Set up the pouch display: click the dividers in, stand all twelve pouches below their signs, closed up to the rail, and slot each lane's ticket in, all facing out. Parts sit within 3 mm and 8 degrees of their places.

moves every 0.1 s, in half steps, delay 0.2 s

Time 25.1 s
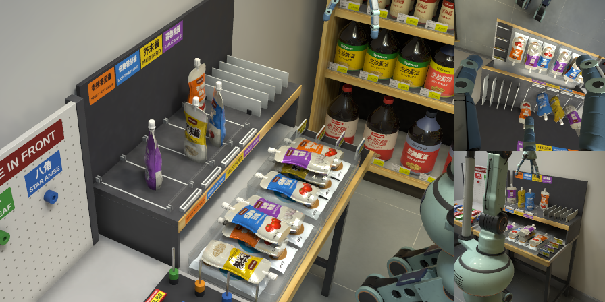C537 R590666618500600500436500423142t500418647i571541647m429541647e670624593

hold
B500501501
B501504502
B502509504
B503514506
B504518508
B505521510
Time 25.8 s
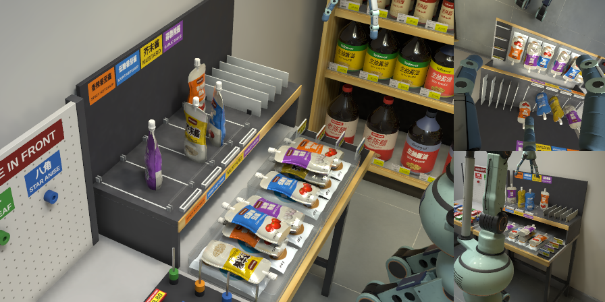C537 R589666616500600500436500423142t500418647i571541647m429541647e669624592

B505525512
B506528513
B506531514
B507534516
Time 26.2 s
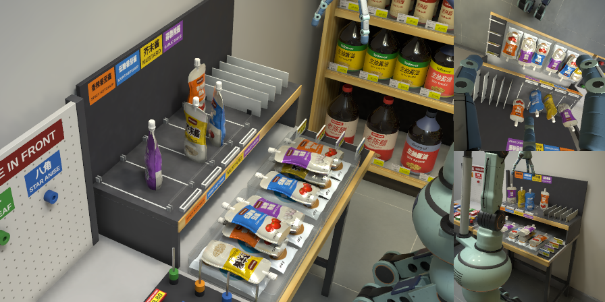C537 R581666608500600500438500421142t500418647i571541647m429541647e661624586

B507535517
B508537518
B508537517
B508539518
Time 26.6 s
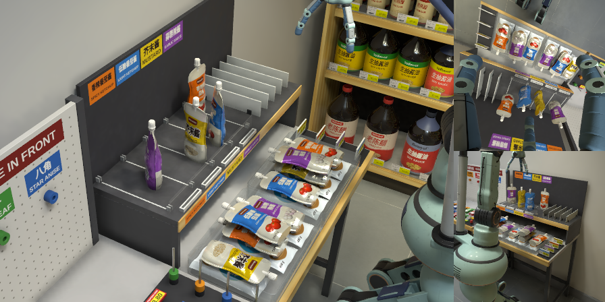C537 R569666594500600500442500418142t500418647i571541647m429541647e650624576

B508538517
B507537517
B507536517
B507534516
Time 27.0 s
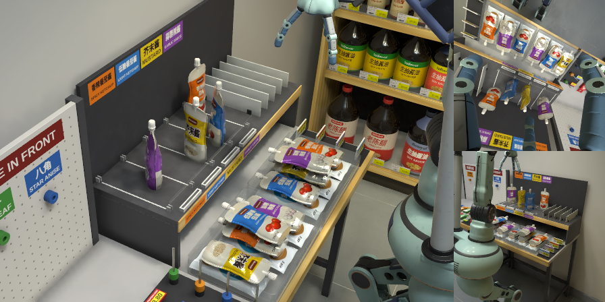C537 R555666578500600500447500415142t500418647i571541647m429541647e638624565

B507532515
B506530514
B506526513
B505523511
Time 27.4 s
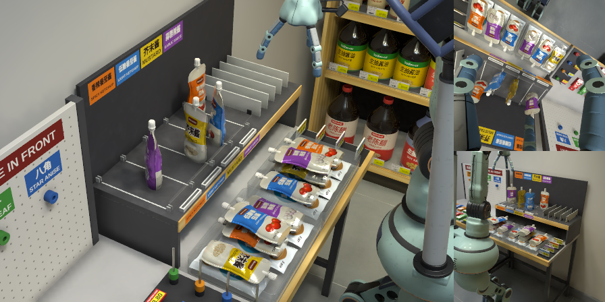C537 R544666563500600500451500413142t500418647i571541647m429541647e627624553

B504519509
B503515507
B502510505
B501506502
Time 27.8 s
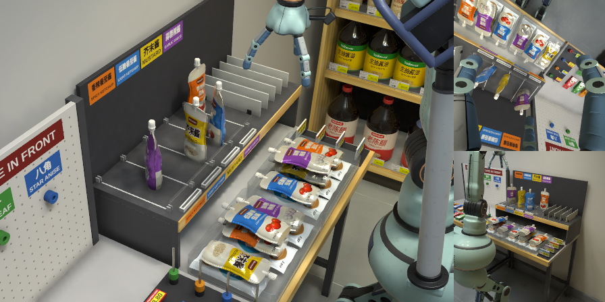C537 R537666552500600500454500411142t500418647i571541647m429541647e620624545

hold
hold
hold
R500502500
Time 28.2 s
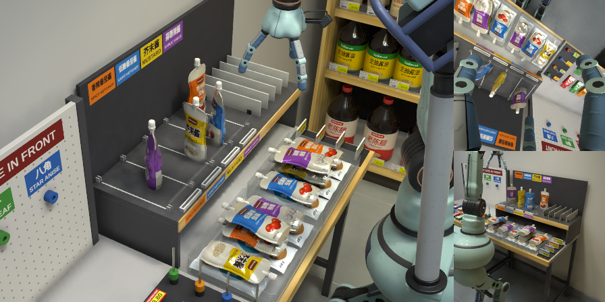C537 R535666549500600500455500411142t500418647i571541647m429541647e618624543

Re503488500
R500502500e506476499
Re508468499
Re507464497
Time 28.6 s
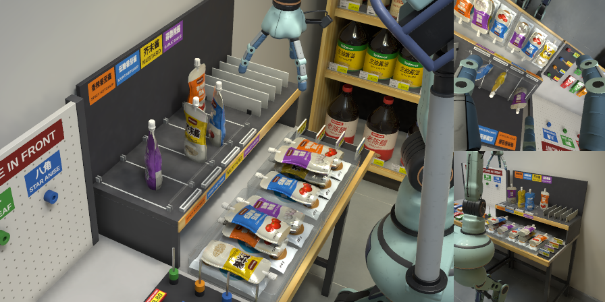C537 R535666549500600500455500411142t500418647i571541647m429541647e618624543

Re507458497
Re507456497
R500500500e504460498
Re504464498
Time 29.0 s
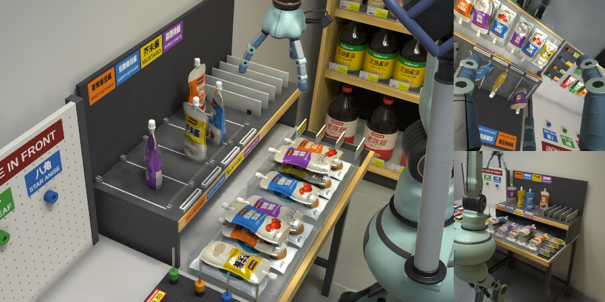C537 R535666549500600500455500411142t500418647i571541647m429541647e620616543

Re501472498
R500498500
hold
R503500500
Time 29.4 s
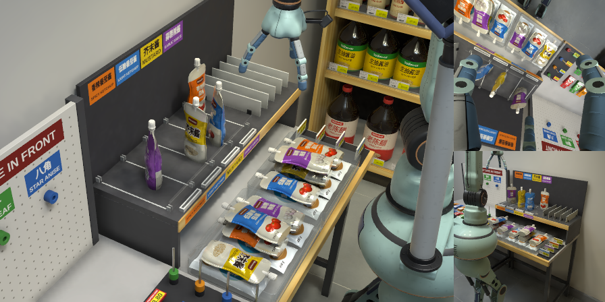C537 R535666549500600500455500411142t500418647i571541647m429541647e621608542

hold
hold
hold
R490506517500508500500t500505500i495497500m505497500
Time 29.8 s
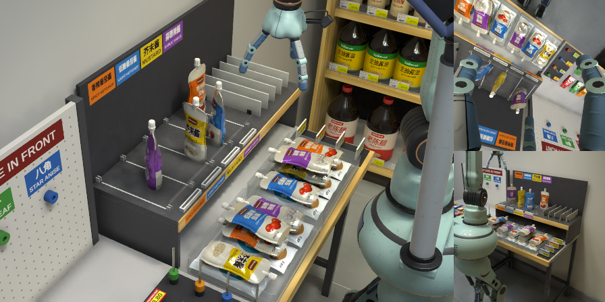C537 R535666549500600500455500411142t500418647i571541647m429541647e621608542

R482516539499520502500t500512500i490494500m510494500
R466528567499534504500t500511500i490494500m510494500
R453538589500544507500t500509499i491495499m509495499
R445544603500552507500t500506500i491495500m509495500
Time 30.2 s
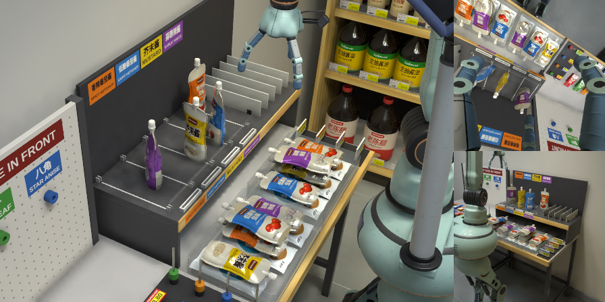C537 R533668553500600500449499414135t500424647i565538647m435538647e619608542

R444546608500554507500t500505500i490495500m510495500
R443546609500554507500t500506500i490494500m510494500
R444546608501554506500t500507500i490494500m510494500
R444546605501554506500t500508500i490494500m510494500
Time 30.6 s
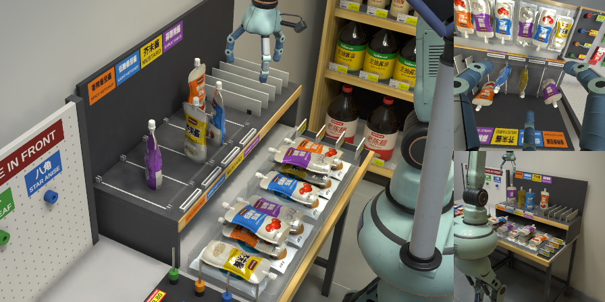C537 R522676573495600499422496438110t500434647i554531647m446531647e606610546

R443546607500554507500t500508500i490494500m510494500
R442548608500554507500t500508500i490494500m510494500
R444548608500554507500t500509500i490494500m510494500
R443546607501556508500t500509500i489494500m511494500
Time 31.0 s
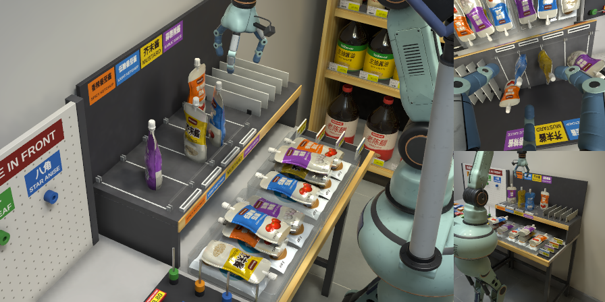C537 R509686596491600501404492474086t500444647i542524647m458524647e590616556

R444544605501554508500t500511500i489494500m511494500
R444546605500554507500t500512500i495497500m505497500
R444546605500552507500t500512500i495497500m505497500
R449542591501546506500t500512500
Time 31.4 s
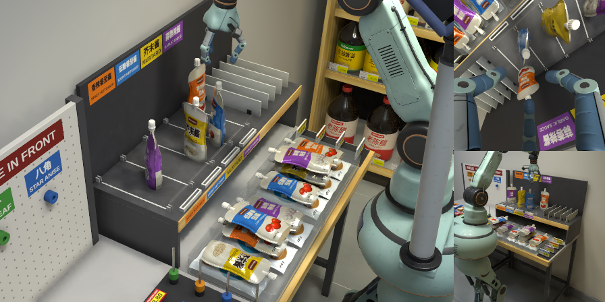C537 R497696619488599504402487514059t500455647i529517647m471517647e576627569

R458534576501540506500t500504499i493496498m507496498
R469524557502530504500t500513495i481489491m519489491
R481516536502518504500t500505499i495497498m505497498e481532523
R490508517t500512497i489494495m511494495
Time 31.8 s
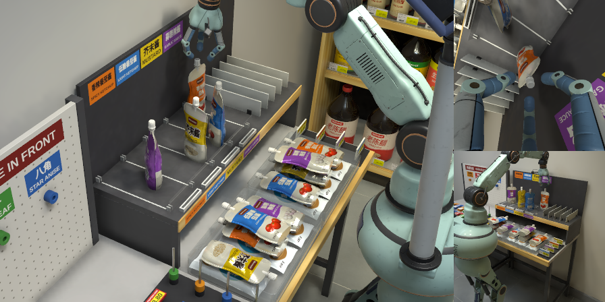C537 R486705639486599507413485547042t500469647i524514647m476514647e564644583

R494502505502504501500t500497503i511506505m489506505
R498502499
hold
hold
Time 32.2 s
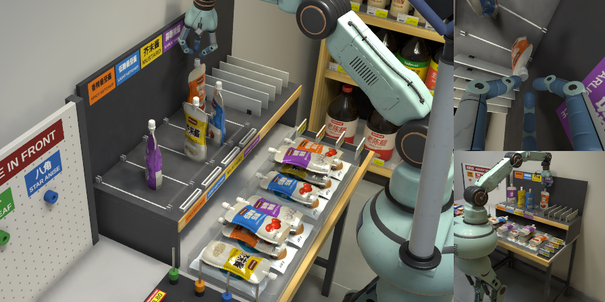C537 R483707644486599509418483554020t500478644i514508643m486508643e561649586

Rt500499500
R497500500
hold
R498500499
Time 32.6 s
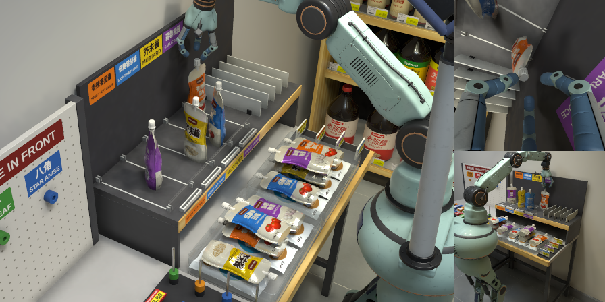C537 R483707644486599510418483554039t500472647i524514647m476514647e561649586

hold
hold
hold
R500524500500498500500
R500548500499496502500
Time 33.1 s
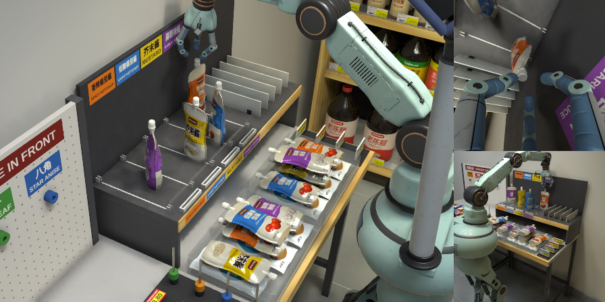C537 R483707644486599510418483554040t500472647i524514647m476514647e561649586

R497562500
R499562502500498500500
R500554500
R500542500
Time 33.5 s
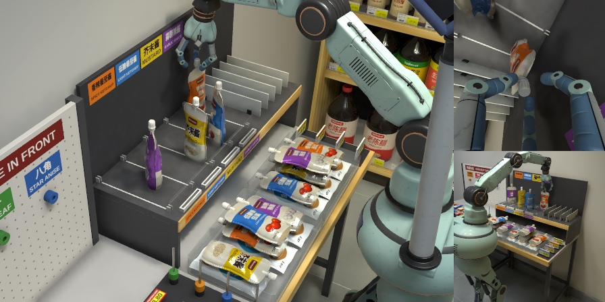C537 R482717644485598509417483553040t500472647i524514647m476514647e560650586

R500522500
R501508498
hold
Rt500505500i495497500m505497500
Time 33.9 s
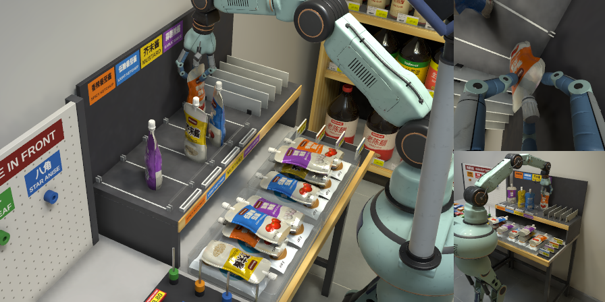C537 R482725644485599509417483552040t500472647i524514647m476514647e560651586

hold
Rt500505500i495497500m505497500
Rt500505500i495497500m505497500
Rt500505500i495497500m505497500
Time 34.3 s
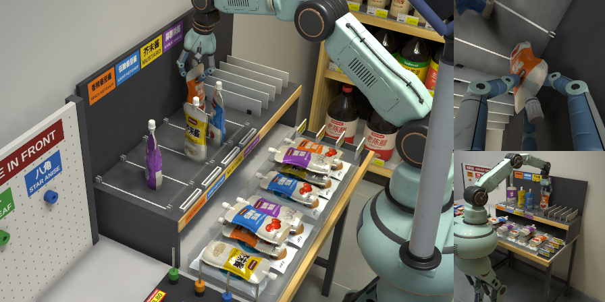C537 R482725644485599509417483552031t500476647i521512647m479512647e560651586

Rt500506500i495497500m505497500
Rt500506499i494497499m506497499
Rt500507499i494497499m506497499
Rt500507499i494496499m506496499
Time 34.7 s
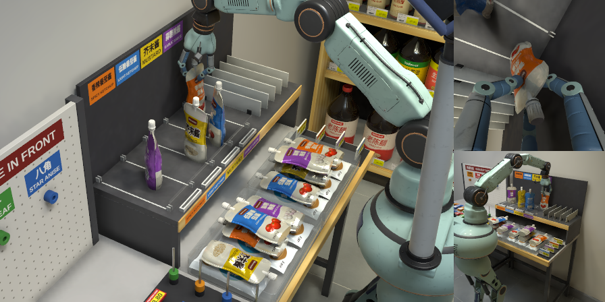C537 R482725644485599509417483552022t500481647i516509648m484509648e560651586

Ri494496499m506496499
Ri493496499m506496499
Rt500502499i493496499m507496499
Ri493496499m507496499
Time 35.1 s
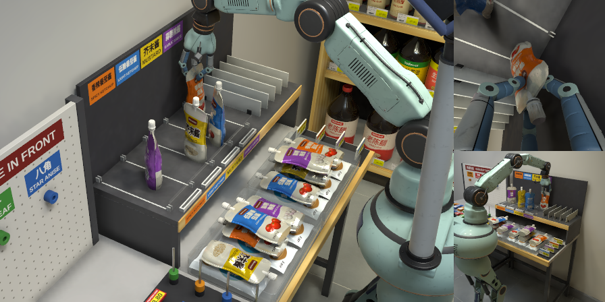C537 R482725644485599509417483552015t500484648i513508648m487508648e560651586

Rt500505498i494496497m506497497
Rt500510496i490494494m510494494
Rt500512495i488493493m511493493
hold
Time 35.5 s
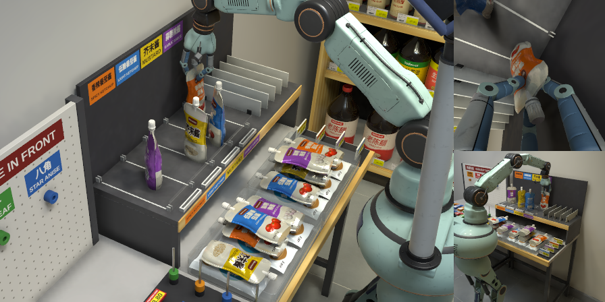C537 R482725644485599509417483552010t500484648i510506648m490506648e560651586

Ri490494494
R501500498
hold
R503500500
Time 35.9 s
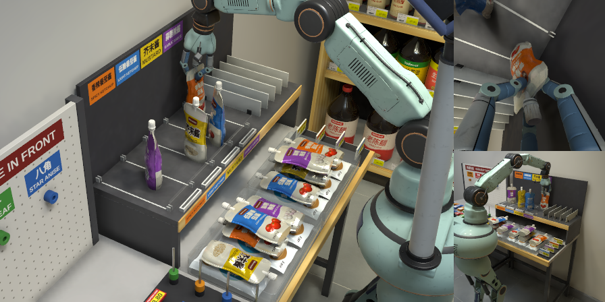C537 R482725644485599509417483552005t500487647i508504647m492504647e560651586

R503500500
hold
R501500498
hold
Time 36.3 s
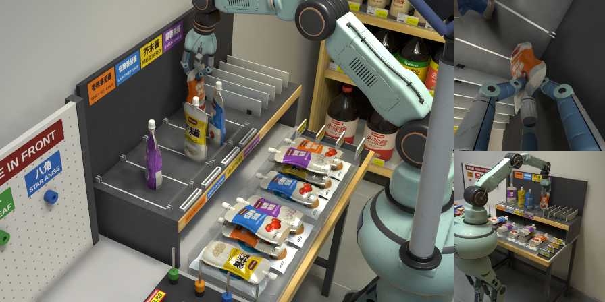C537 R483725643485599509417483552003t500487647i507504646m494504646e560650586

hold
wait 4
R500492500m507496496
R500484497
R494478488
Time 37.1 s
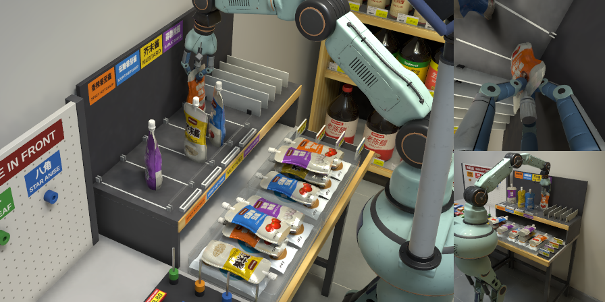C537 R483725643485599509417483552001t500488647i505504645m494504646e560650586

R486476475502500501500
R478474459502498501500
R469474443
R461482428500498503500i494496496
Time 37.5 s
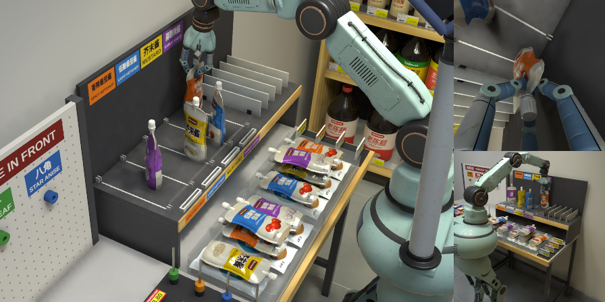C537 R482721641485598509417482552001t500488646i505504646m493504646e560648584

R454492417502498504500
R452496413500496503500
R452498413500496503500
R452498413
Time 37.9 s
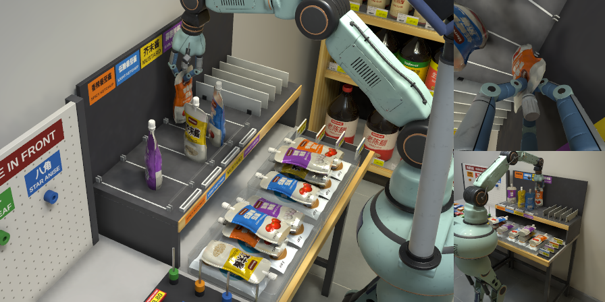C537 R474718626483598510416480551001t500488646i505504646m493504646e558645577

R453498414500498503500
R453498414500496503500
R451498410500496503500
R452498413500498503500
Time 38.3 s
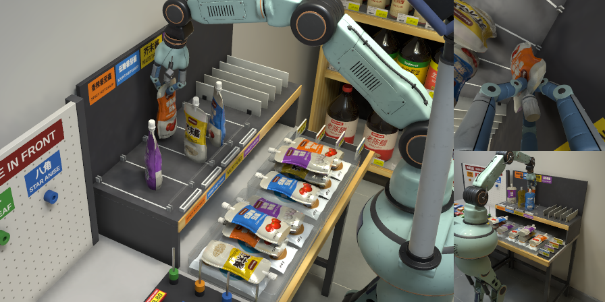C537 R463718607482598510415479549001t500488646i505504646m493504646e554645568

R452500413502498504500
R452500416
R455498416500496503500
R459502426500496503500
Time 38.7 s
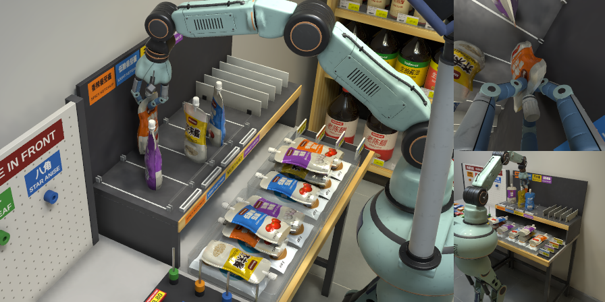C537 R454718590480597511415477547001t500488646i506504646m493504646e549647560

R465504435
R472506450
R479506460500498503500
R488506476
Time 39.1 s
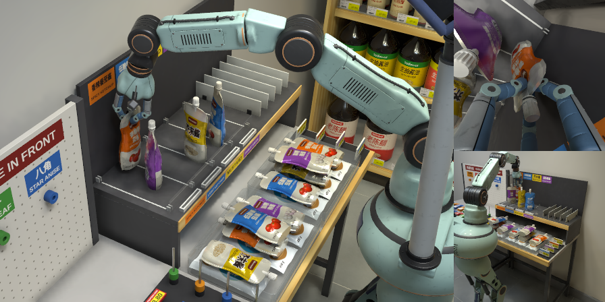C537 R444718572478597512414475545001t500488646i505504646m493504646e544653552

R494504488
R498502496
hold
hold
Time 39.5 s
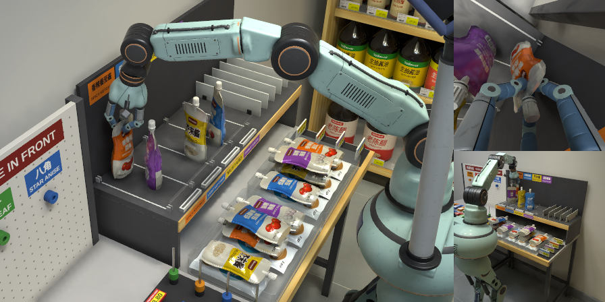C537 R441720566476596512414474544001t500488646i506504646m493504646e542656549

hold
hold
hold
R502498501
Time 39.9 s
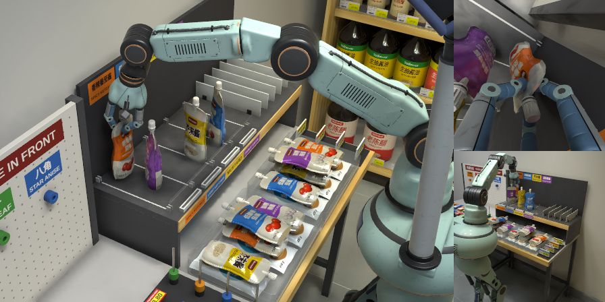C537 R441720565476596512414474544001t500488646i506504646m493504646e541656549

R502498501501500498500
hold
hold
hold
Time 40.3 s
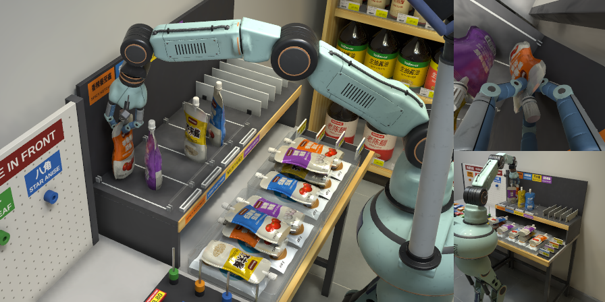C537 R441720566477597512414474544001t500488646i505504646m493504646e541656549

hold
hold
hold
hold
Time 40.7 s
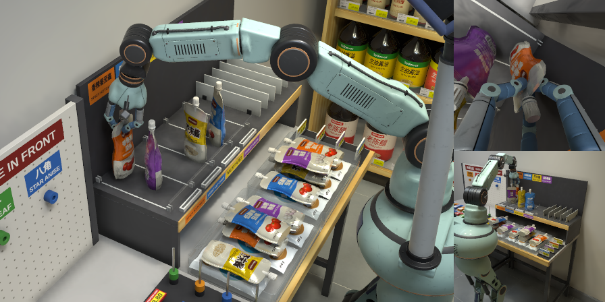C537 R441720566477597512414474544001t500488646i505504646m493504646e541657549

hold
hold
hold
hold
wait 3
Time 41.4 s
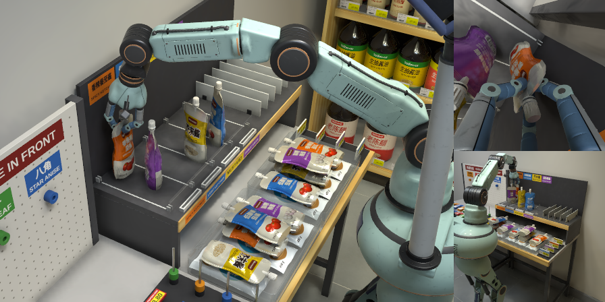C537 R441720566477597512414474544001t500488646i506504646m493504646e541657549

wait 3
R504500498
R505504496500498500500
R504506495
R504510495500498500500
R502510497500498500500
R503510500
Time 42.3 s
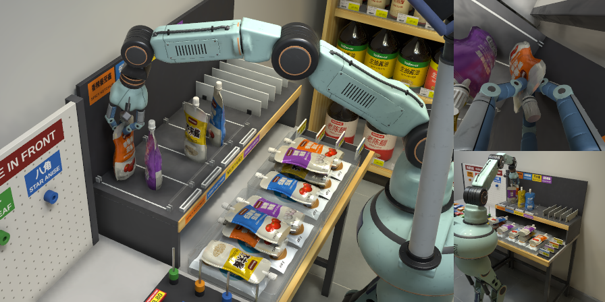C537 R441721565477597512414474544001t500488646i506504646m493504646e542656549

R502508501
R500506500m507496496
R499504502t500501498i500499498m501499497
R498502503t500491500i511505501m490506500
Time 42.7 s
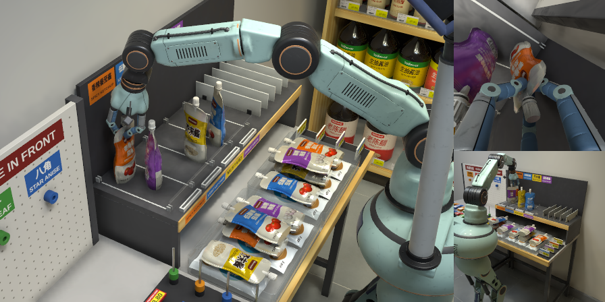C537 R442724565477597512413474543001t500488646i506504646m493504646e542655549

R495500504t500485500i518509501m483510501
R495500504t500486501i519509502m482509502
R495500504t500490500i513507501m487507501
R496498505t500496500i505503500m495503500
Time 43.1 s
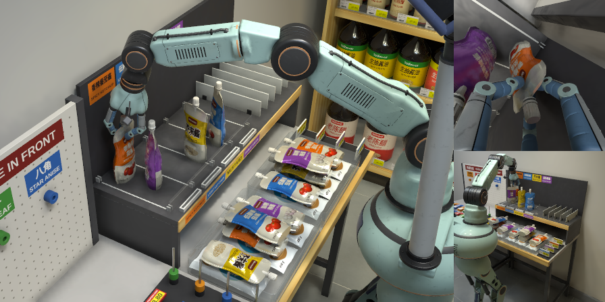C537 R441724565477597512413474543018t500480646i513508646m487508645e541656549

Rt500499500i501501500
Rt500501500
hold
hold
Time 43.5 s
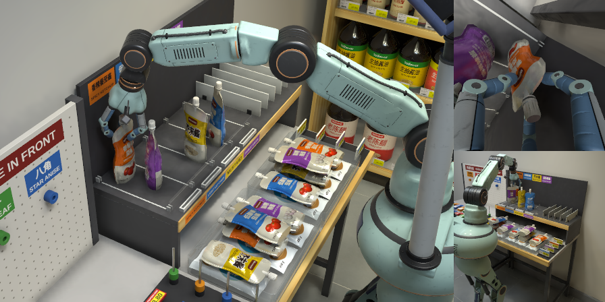C537 R440724566477597512413474543041t500471646i525514646m475514646e541658550

hold
hold
hold
hold
